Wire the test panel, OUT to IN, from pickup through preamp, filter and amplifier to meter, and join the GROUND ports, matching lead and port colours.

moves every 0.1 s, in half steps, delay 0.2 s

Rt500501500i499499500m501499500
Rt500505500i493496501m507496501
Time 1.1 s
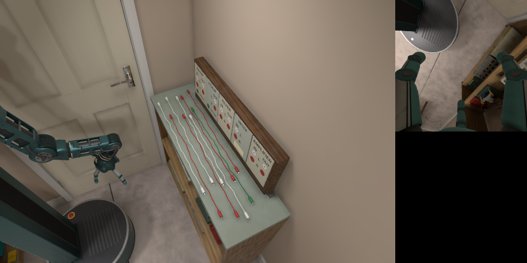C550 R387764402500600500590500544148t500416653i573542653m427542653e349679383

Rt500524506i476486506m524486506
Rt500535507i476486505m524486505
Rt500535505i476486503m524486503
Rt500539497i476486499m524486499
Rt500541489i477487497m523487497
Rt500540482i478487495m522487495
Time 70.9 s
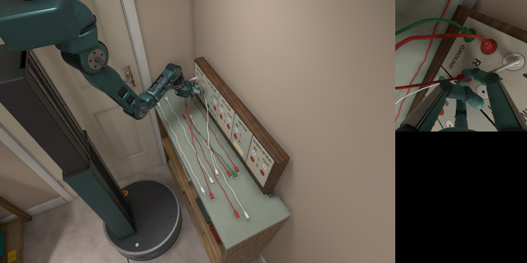C550 R501718503570562536555422529021t500529605i513507652m489506650e432677434

Ri501501500m496503501
Ri497498501m500500503
Ri495497502m502499504
Rm503498502
hold
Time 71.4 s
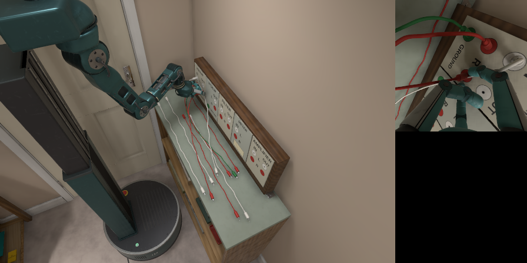C550 R502718503570562536555422528034t500530606i521512651m480512650e432677434

hold
hold
hold
R487502495499504503500
R474504490499506503500
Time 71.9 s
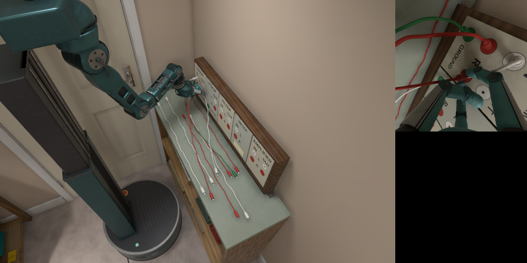C550 R502718503570562536555422528029t500529607i517510652m483510652e432677434

R468504488499506503500
R472504491499506503500
R481502493
hold
R500500500
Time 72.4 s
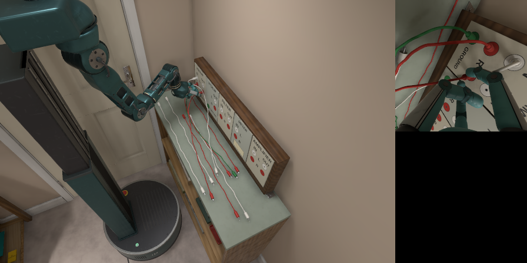C550 R495719501570564532558423526029t500529607i517510652m483510652e429678432

hold
hold
R500502500
R500504500
hold
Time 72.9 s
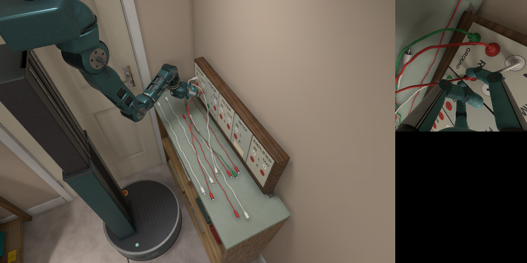C550 R495719500570564532559423526029t500530606i517510652m483510652e429678432

hold
hold
Ri487493498m512493499
hold
Ri489494497m511493497
Ri493496497m508495497
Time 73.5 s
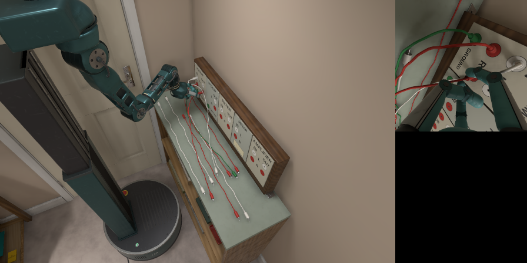C550 R495720500570564532558423526026t500530606i515509652m485509652e429678432

Ri489494495m512493494
Ri485492492m517490491
Ri482490489m518490489
Rt500500498i481489486m520489486
Ri481489486
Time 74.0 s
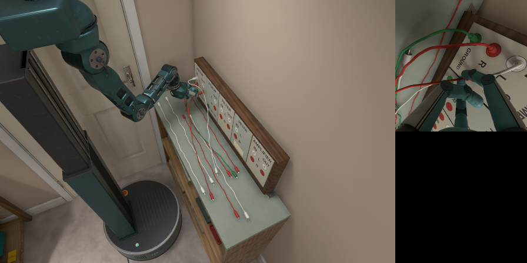C550 R495720500570564532558423526015t500529606i508504652m492505653e429678432

Rt500500499i481489486
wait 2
Rt500500502i510506500m490506500
hold
Ri510506499m490506499
Ri509505500m492505500
Rt500500499i503502501m498501501
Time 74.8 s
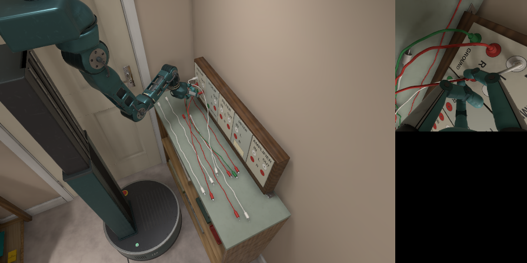C550 R495720500570564532558423526027t500529607i516509651m484509652e429678432

Rt500500498i500500501m501500501
Ri498499501
hold
Rt500500501
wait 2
R500496500
R500494500
hold
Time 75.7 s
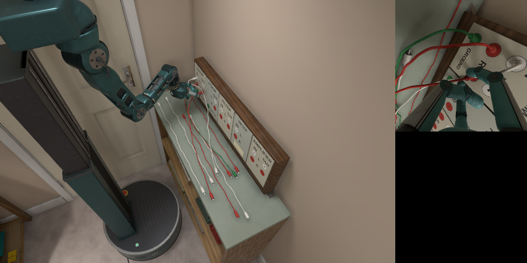C550 R495720500570564532558423526030t500530606i518510652m483510652e429678432

hold
hold
hold
hold
Ri488493498m512493498
hold
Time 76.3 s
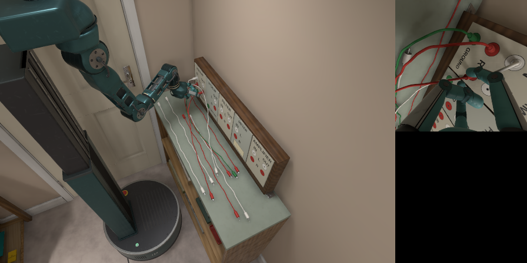C550 R495719500570564532558423526030t500530606i518510652m483510652e429678432

Ri489493498m511493498
Ri493496498m508495498
Ri489493495m512493495
Ri484491492m516491492
Ri483490490m518490489
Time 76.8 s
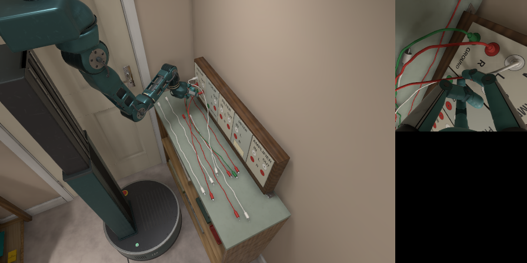C550 R495719500570564532558423526017t500530606i509505652m491505653e429678432

Rt500500499i481489487m520489486
Ri480489486
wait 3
R506498504
R511498506
R517496508
R523496512
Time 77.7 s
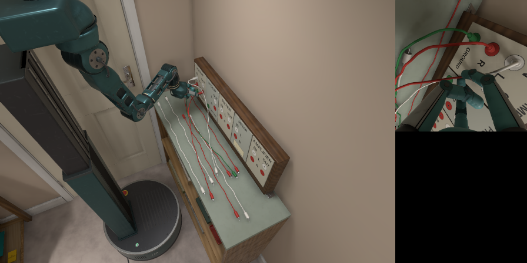C550 R495719500570564532559423526015t500530605i508505653m492505653e429678432

R528496514
R533496514
R533496514i493496496m507496496
R527498512i489494493m510494493
R522498510t500500501i486492491m513492491
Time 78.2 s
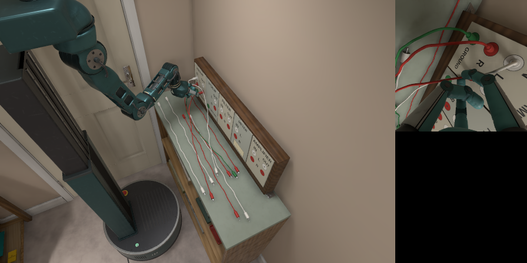C550 R496719501569565532559424527015t500530605i508505652m492505652e431677434

R513498505i483490489m516491489
R508498503t500500501m517490489
R505500502i483490490m517490490
R504500500
hold
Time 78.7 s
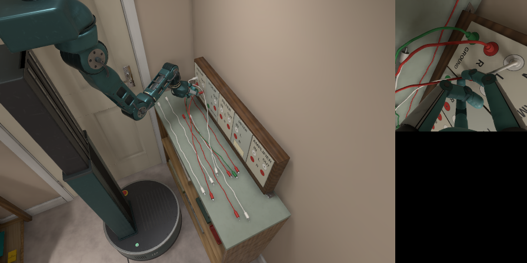C550 R496719501569565532559424527015t500530606i508505651m492505651e430677433

hold
hold
R505500502
hold
R511500504
R518498505
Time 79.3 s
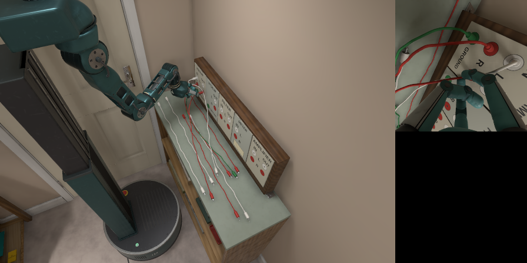C550 R496719501570564532559423526016t500530606i508505652m492505652e430677433

R524498509
R529498511
R533496516
R538496516i494497497m505497497
R538496516t500500499i491495496m509495496
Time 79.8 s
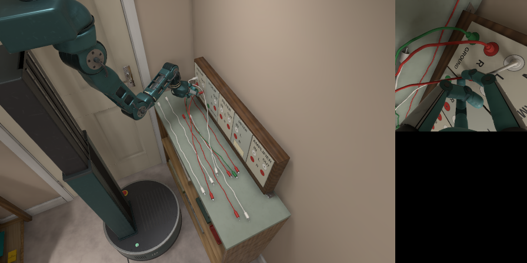C550 R496719501569565532559424527015t500530606i508505652m492505651e431677434

R535496515i487493494m512493494
R528496514i486492494m514492494
R522498510
R513500505i485492494
R505500502
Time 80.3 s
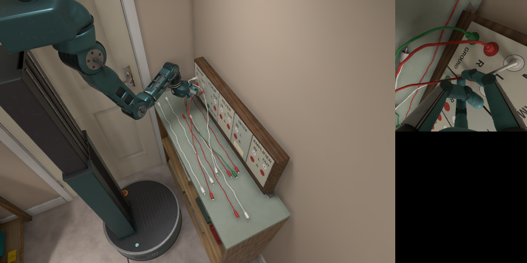C550 R496719501569565531559424527015t500530605i508505652m492505652e431677435

R505500502
R507502501t500500501i492496494m507496494
Ri491495493m509495492
Ri490494492m511494492
Rt500500499i486492490m515491489
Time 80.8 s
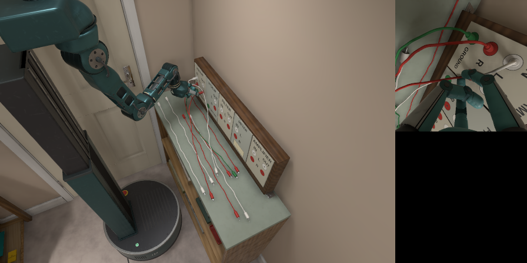C550 R496719501570564532559423526016t500530606i508505653m492505652e430677433

Ri499499496m501499496
Ri505503498m495503498
Ri509505499m490506499
Rt500500501i511506501m488507501
Ri512507504m489507503
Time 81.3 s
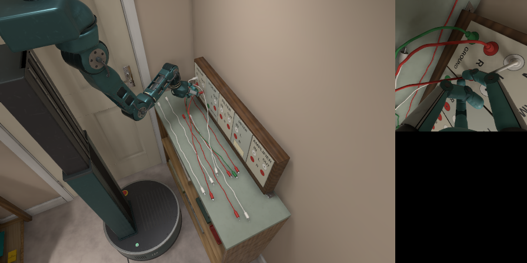C550 R497719501570564532558423526019t500530605i510506649m490506649e430677433

Ri502501504m499500503
Ri496498502m505497502
Rm507496501
Ri496497499
Ri498499500
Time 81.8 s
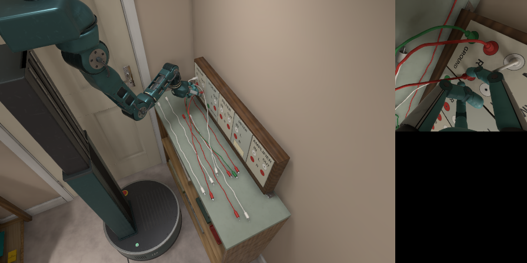C550 R497719501570564532558423526029t500530606i517510653m483510652e430677433

hold
hold
R489482494
R476464491500498500500
R459442492500488500500
R445428499500474500500
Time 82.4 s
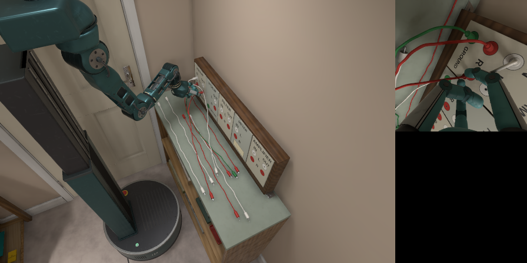C550 R495716500570564532559423526025t500530606i514508653m486508652e429678432

R431432513502458499500
R425448529503446497500
R420468542503442497500
R418484552501440497500
R421500553498440501500
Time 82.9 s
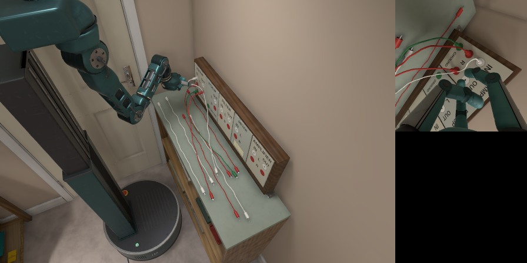C550 R479701504557563553546422543025t500530606i514508653m486508652e425679429

R423514548496440502500
R427536533496442502500
R434558519498442501500
R442578502500440500500
R448590491500440500500
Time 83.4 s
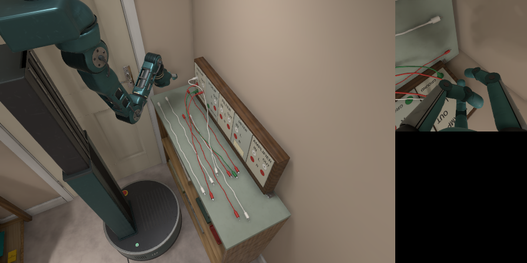C550 R460704516526564572521423560025t500530606i514508653m486508652e423679429

R450596487500442500500
R451598489500442500500
R456596491500448500500
R464590492500458500500
R478570495500474500500
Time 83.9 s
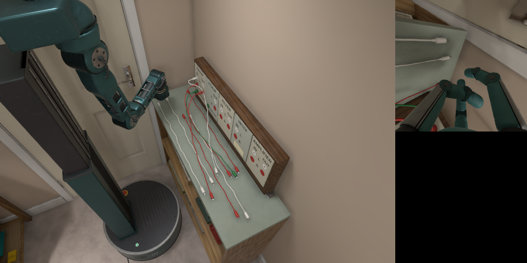C550 R445726515486564576488423563025t500530606i514508653m486508652e421681423

R489550496500486500500
R497526499
hold
R500500500
hold
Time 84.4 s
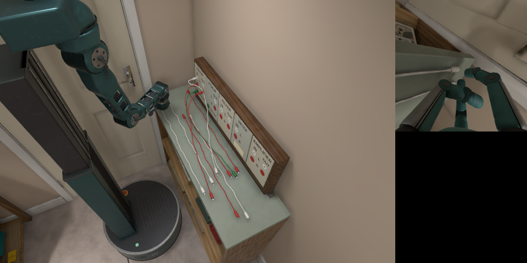C550 R439743513469564571475423558025t500530606i514508653m486508652e422680425

hold
R501516497497502499500
R503530497497504499500
R503536497
R503532497500502500500
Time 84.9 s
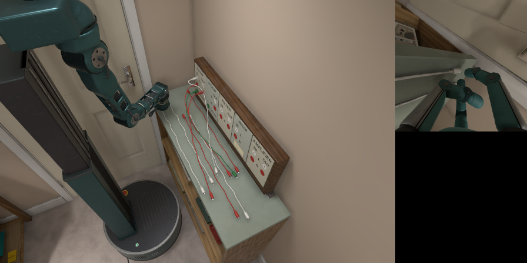C550 R439745513470565570475424560025t500530606i514508653m486508652e422680425

R501524497
R502518499
R499518498i498499500m499500501
Ri497498500m499501502
R499518498
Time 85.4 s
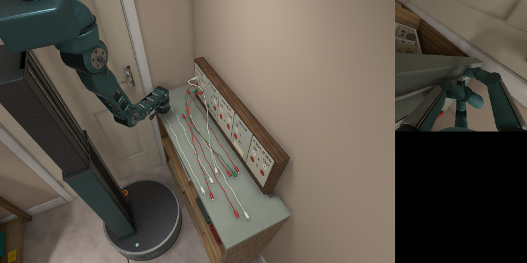C550 R439749513471563572476423558025t500530606i515509653m487508652e423680426

Ri495497499m498501503
Ri488493498m509495499
Ri480489488m519489488
hold
hold
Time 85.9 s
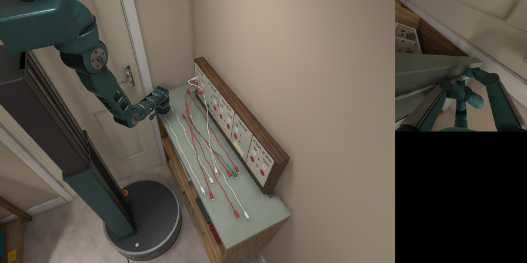C550 R440749513472563572476422558023t500530606i514508654m488507653e423680426

hold
hold
hold
hold
hold
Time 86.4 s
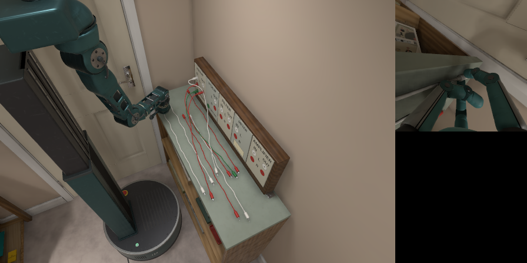C550 R440749513472563572476422558021t500530606i513507652m489506651e423680426

hold
R498514495
R498510495
R498504495
R498498495
R498490495
R498480496
